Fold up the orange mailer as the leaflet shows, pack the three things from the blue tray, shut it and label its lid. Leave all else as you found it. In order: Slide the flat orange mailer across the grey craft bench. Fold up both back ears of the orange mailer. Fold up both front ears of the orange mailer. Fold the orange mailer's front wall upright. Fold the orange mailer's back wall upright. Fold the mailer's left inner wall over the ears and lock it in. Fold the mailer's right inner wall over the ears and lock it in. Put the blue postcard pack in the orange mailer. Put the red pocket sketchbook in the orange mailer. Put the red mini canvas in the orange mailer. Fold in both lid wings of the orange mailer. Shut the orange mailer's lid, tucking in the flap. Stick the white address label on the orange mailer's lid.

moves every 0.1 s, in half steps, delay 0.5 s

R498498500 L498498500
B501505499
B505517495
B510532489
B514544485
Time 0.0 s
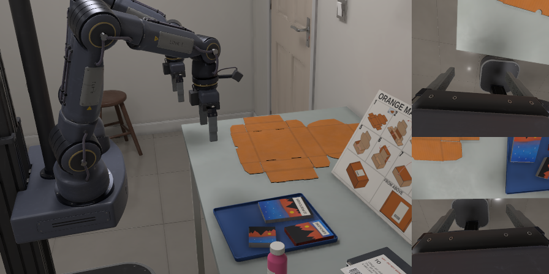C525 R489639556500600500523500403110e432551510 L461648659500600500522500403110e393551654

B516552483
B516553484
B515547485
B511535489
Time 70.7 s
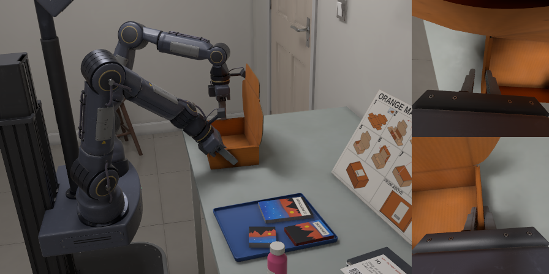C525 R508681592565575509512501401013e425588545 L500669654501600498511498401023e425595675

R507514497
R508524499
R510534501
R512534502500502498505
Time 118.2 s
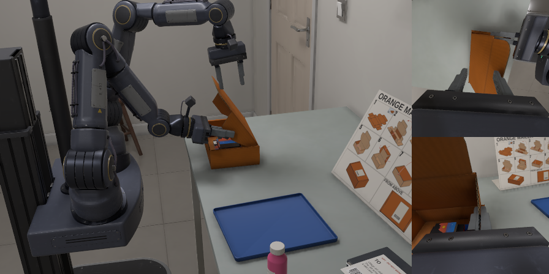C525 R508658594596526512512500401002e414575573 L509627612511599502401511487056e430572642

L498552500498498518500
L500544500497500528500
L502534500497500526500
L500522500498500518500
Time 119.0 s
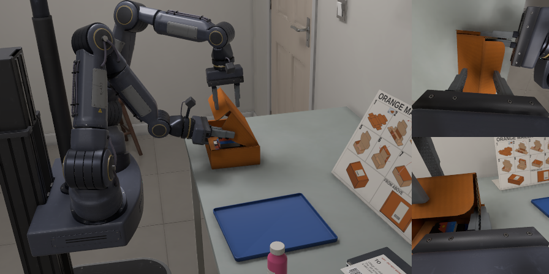C525 R508658594596526512512500401002e414575573 L504643611501600500401501488056e431572643

R498496500500500498514 L500502500500500498493
hold
hold
hold
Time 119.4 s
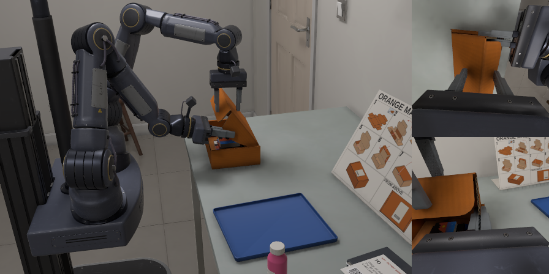C525 R508658593596526511512500401002e414575573 L504645611495600499401495488056e435574641

hold
L502502502500498498493
R498502498
hold
R488498497
R451486490498498500500e490476450
R422472477496496502500e489456404
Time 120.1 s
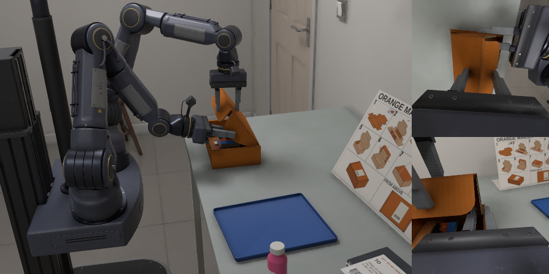C525 R508657594596526512512500401016e414575573 L504645611495600499401495489050e436574642

R444466445497496512500e493448364
R480466415497500522500e497454333 L496504500502500496500
R506468398497502530500e500472311 L488516499504500484500
R514470395496504532500 L478526497505500470500
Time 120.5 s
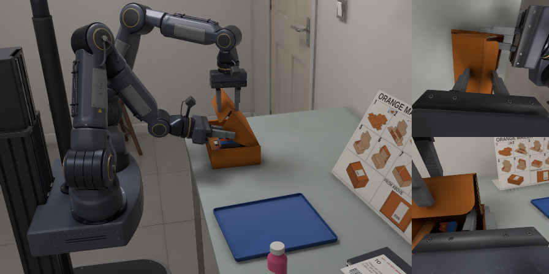C525 R507658593596526511512500401016e414575573 L504645611495600499401495488046e435574642

R516468395498504532500 L474532497504500462500
R515472407499502528500 L476534497504500462500
R509484443498500518500 L478534497504500462500
L478536497504500462500
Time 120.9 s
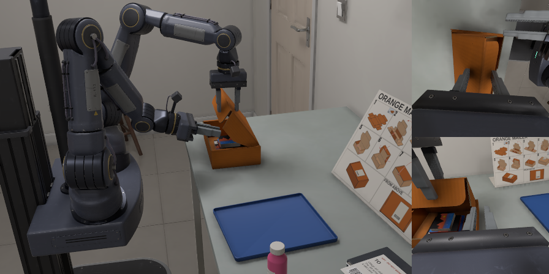C525 R497652586594531513514498401016e412566546 L504645611496600499401496488045e435574642

L480536500504500464500
L482536500506500464500
L486538500506500464500
L488534499504500468500
